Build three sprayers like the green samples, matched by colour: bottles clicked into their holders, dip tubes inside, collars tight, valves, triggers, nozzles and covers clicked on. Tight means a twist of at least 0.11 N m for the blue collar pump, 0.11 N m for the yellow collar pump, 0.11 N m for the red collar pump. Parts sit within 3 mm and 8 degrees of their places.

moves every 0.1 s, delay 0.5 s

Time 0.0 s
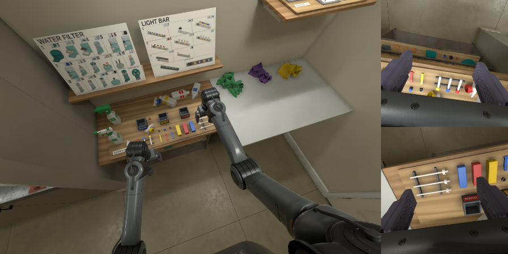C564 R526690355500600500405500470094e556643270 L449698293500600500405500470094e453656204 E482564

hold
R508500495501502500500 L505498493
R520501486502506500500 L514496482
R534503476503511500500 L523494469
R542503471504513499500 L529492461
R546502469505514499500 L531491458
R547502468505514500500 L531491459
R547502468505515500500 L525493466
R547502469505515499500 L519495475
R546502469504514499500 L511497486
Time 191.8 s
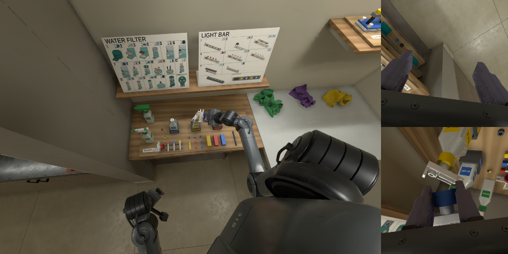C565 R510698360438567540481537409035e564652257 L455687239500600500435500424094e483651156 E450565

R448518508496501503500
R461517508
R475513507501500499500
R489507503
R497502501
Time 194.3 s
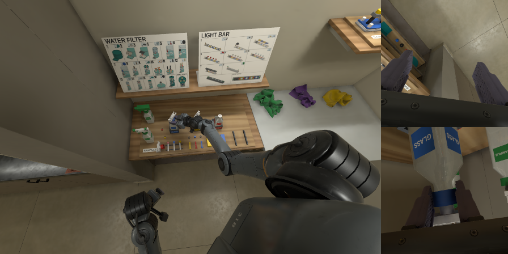C565 R463723364421551535459499409035e540653277 L454692238500600500436500423094e484656155 E450565

hold
R500500500500500500500
hold
hold
R509490496e501502488
R517481492501499499490e505505476
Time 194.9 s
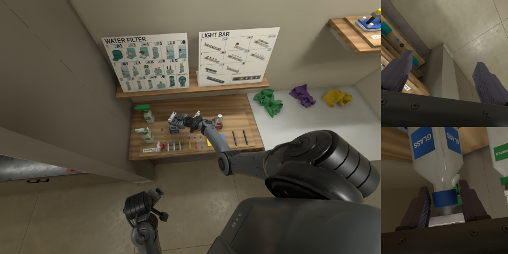C565 R463723364421550535459500409046e541653277 L454692238500600500436500423094e484656155 E450565

R516480486503497495500
R510475488507494490500
R504478483509489482500
R499478481511484476500
R494471486513478473500
R494471490513474471500
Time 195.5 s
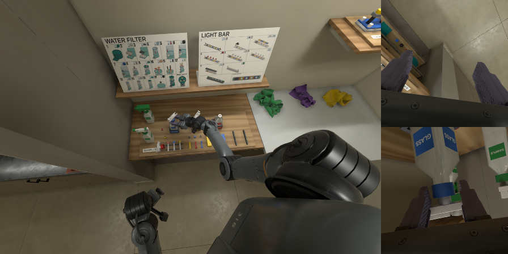C565 R470712362422552535460502408046e543650269 L455687239500600500435500424094e483651156 E450565

R494473496511472470500e499496534
R494477502508470470500e484491542
R493483509506468471500e471485548
R495492514503466472500
R495503518500465474500
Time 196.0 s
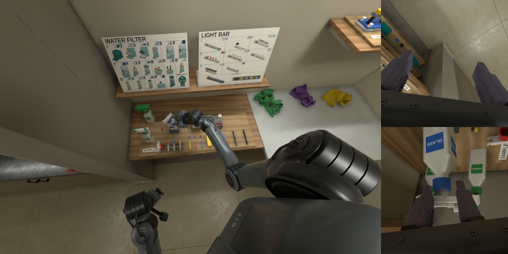C565 R468703353442577525502532405036e549656267 L454692238500600500436500423094e484656155 E450565

R496513519497466476500
R499519517496471480500
R501520514496479486500
R502514508497489493500
hold
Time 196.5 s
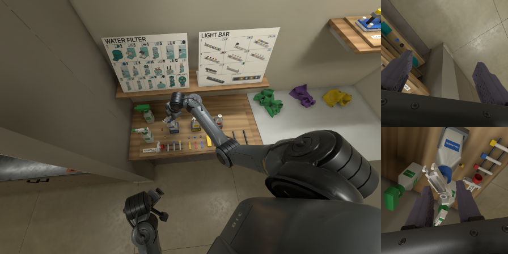C565 R466692359479597509570521432036e536641293 L454687239500600500435500424094e483651156 E450565

hold
R500500499500500500500
R500502500
R500511500
R500521500
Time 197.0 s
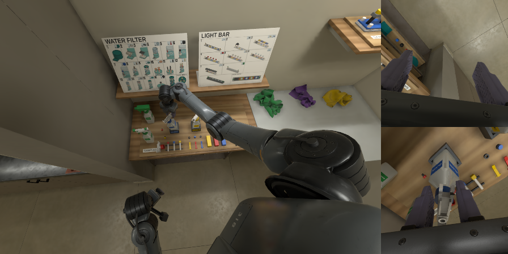C565 R466699365500600500591500458036e528628310 L455687239500600500435500424094e483651156 E450565

R501523500
R501519500
R500511500
R500504499500500500479
R500501499
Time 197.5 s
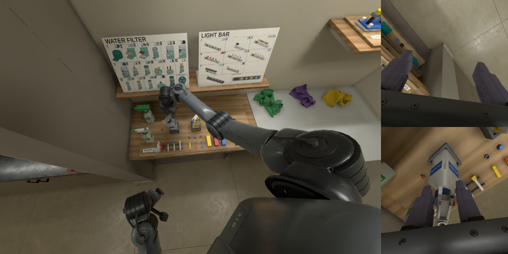C565 R466704365500600500591500458036e528627311 L455687239500600500435500424094e483651156 E450565

hold
hold
R500501497500501500500
R500502497500507500500
R500503497500516500500
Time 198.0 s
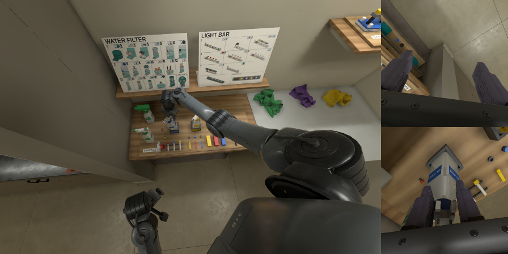C565 R466709365500600500591500458031e528626312 L455687240500600500435500424094e483651156 E450565

R499503497500530500500
R499504498499543500500
R499504498499550500500
R497503498500551499500
R495502499500551499500
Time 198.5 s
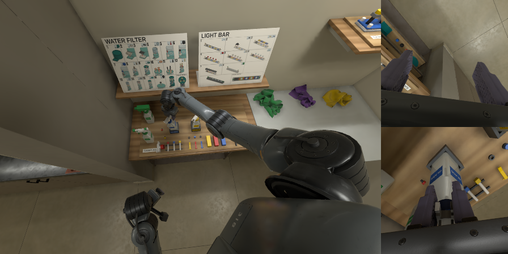C565 R466709365500600501585501447025e529627311 L455687239500600500435500424094e483651156 E450565

R494501499500552499500
R494501501500553500500
R494500504499553500500
R494500506498553500500
R496502503500552500500
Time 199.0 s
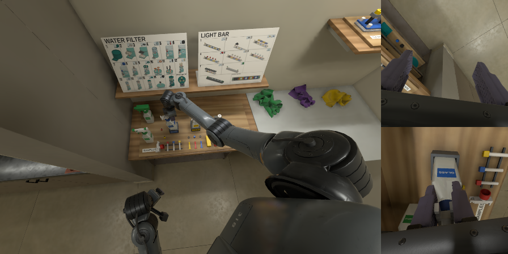C565 R467710364499600500516500401025e529633303 L455687239500600500435500424094e483651156 E450565

R499503501501551500500
R501503501500551501500
R502503502499551502500
R503502503499552502500
R504501504499552501500
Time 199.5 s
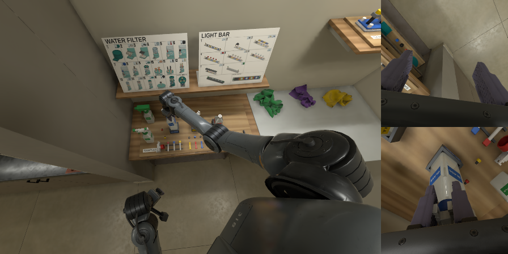C565 R466709364501600500429501430025e524633299 L454687239500600500435500424094e483651156 E450565

R504500504499548501511
R506500504499532501500e489491502
R505501503499513501500
hold
hold
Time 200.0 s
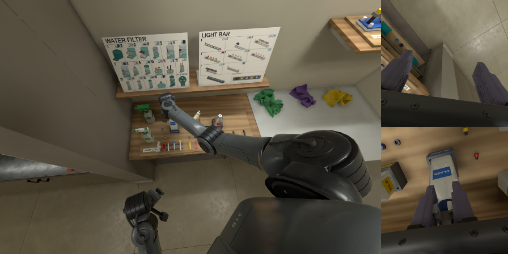C565 R465710364501600501401501514025e518631297 L454687239500600500435500424094e483651156 E450565

hold
hold
hold
R500490500500493500500
R500481500500485500500
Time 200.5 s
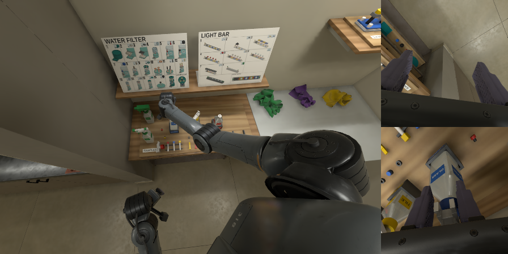C565 R466710365500600500409500541036e515628297 L455687239500600500435500424094e483651156 E450565

R500481500500481500500
R500485500500478500500
R500492500500466500500
R500498500500453500500
R501501500500447500500
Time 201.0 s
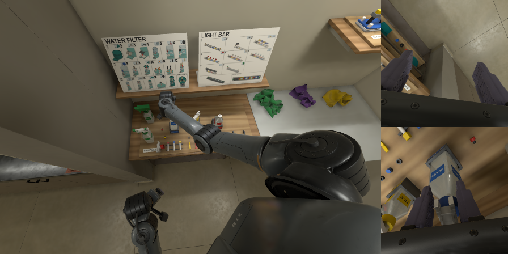C565 R466706365500600500405500531036e517630297 L455687239500600500435500424094e483651156 E450565

R500500501500446500500
R498499502500445500497
R497499503500445501508
R495499502500444502500
R498501501500444501500
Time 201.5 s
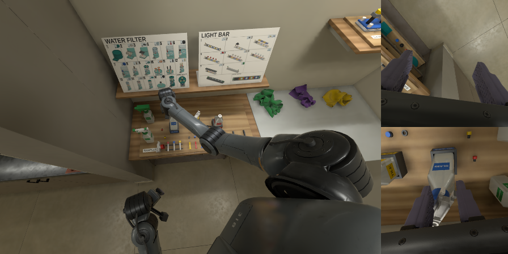C565 R466702364500600500408500461037e523634296 L455687239500600500435500424094e483651156 E450565

R500502499500445500500
R499501499500446501500
R496500498499445501500
R495500498499447501500
R493502497499459501500
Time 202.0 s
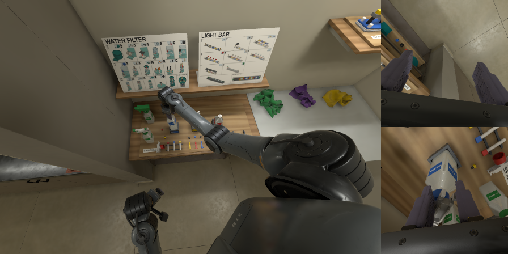C565 R466702365501600500488500401035e527635299 L455687239500600500435500424094e483651156 E450565

R493506496499473501500
R495512497499480501500
R495518496499482501500
R496521494499485501500
R498522491498489500481
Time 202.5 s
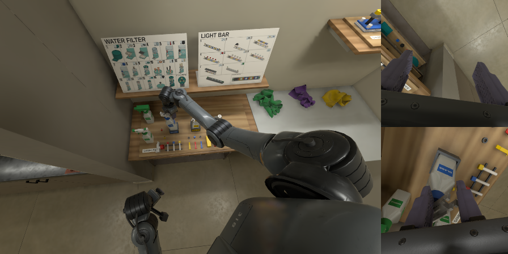C565 R467702365501600500573500432035e529632305 L455687239500600500436500424094e483651156 E450565

R500522489498494499500
hold
hold
hold
hold
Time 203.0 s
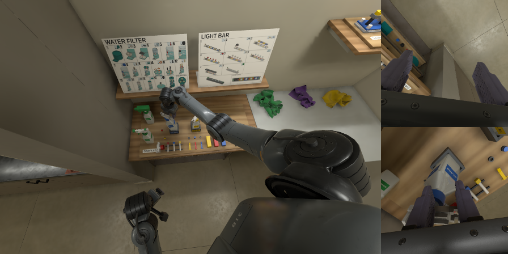C565 R466705367499600502590502457034e529628309 L455687240500600500435500424094e483651155 E450565

hold
hold
hold
R506517488
R505512491
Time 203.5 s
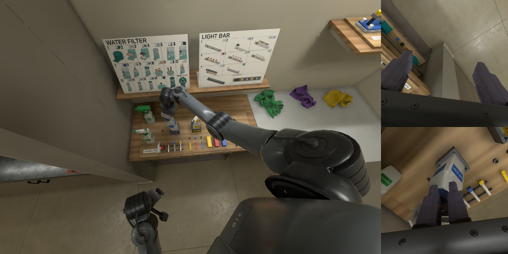C565 R464705368497600502591504458016e529628310 L454687240500600500435500424094e483651155 E450565

R503507494
R502502498
R502495500
R501487502
R499479504
R500477504
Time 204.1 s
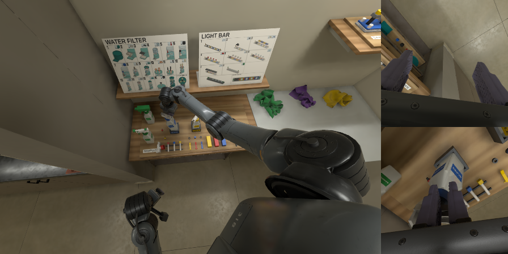C565 R464704368498600501591503459016e527627311 L454687240500600500435500424094e483651155 E450565

R502479503
R502482502
R500489501
hold
hold
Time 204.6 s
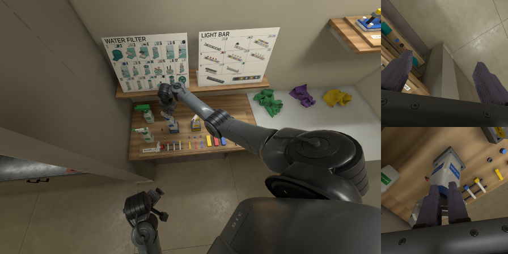C565 R463703368500600500591500460015e525631311 L454692238500600500436500423094e484656155 E450565

hold
R500500501 B501501500
B506506500
B515516500
B525527500
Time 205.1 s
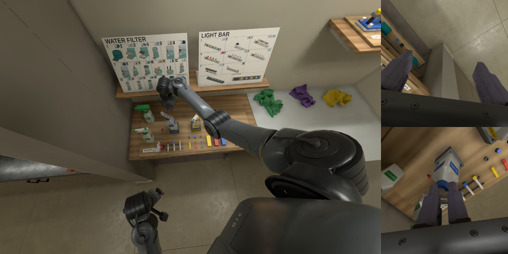C565 R465691370500600500591500459015e526626311 L455687239500600500435500424094e483651156 E450565

B533536500
B538540500
B538541500
B535538500
B529531500
B521522500
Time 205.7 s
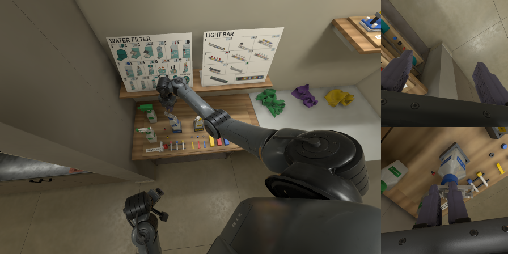C564 R462695372500600500591500459015e519629313 L451690242500600500436500424094e477654157 E450565

B511511500
hold
hold
hold
hold
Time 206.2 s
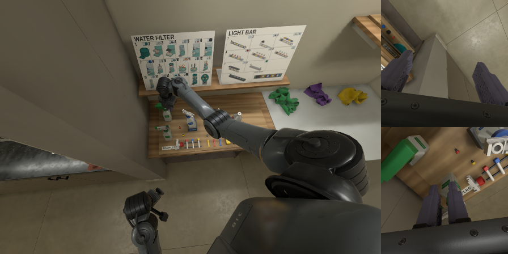C564 R464692370500600500591500458015e523626311 L453687239500600500435500424094e481652156 E450565

hold
hold
R503496485498511506540
R508492471497523512540
R515496465499531515540
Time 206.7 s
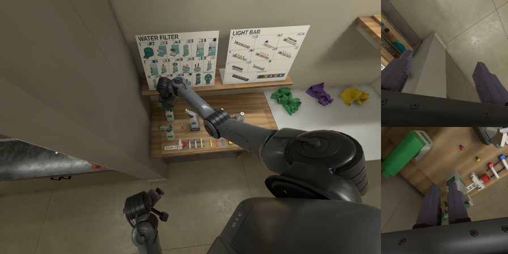C564 R470692371500600500591500460015e531626313 L461687240500600500436500423094e491652157 E450565

R518498467501535516540
R522503471503537515540
R523508475505539515540
R523512481506539516532
R523516486506539516500e580512471
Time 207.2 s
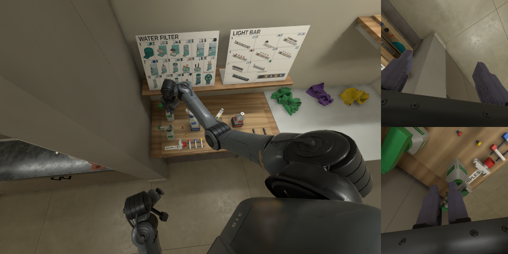C564 R473689361485599500575512435015e534639295 L461687240500600500436500423094e491652157 E450565

R524521491505539516500e578502482
R524525495506538517500e564496489
R524527502507538517500
R524527506508538517500
R524527510510536516500
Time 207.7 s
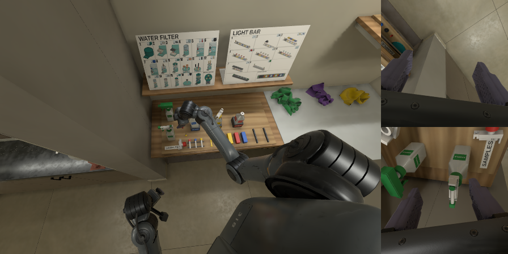C564 R486694349466590527508532405076e565652270 L461687240500600500436500423094e491652157 E450565

R523526513511535516500
R521524516513534516500
R518521518515533515500
R514517517513529513500
R510513514509523511500
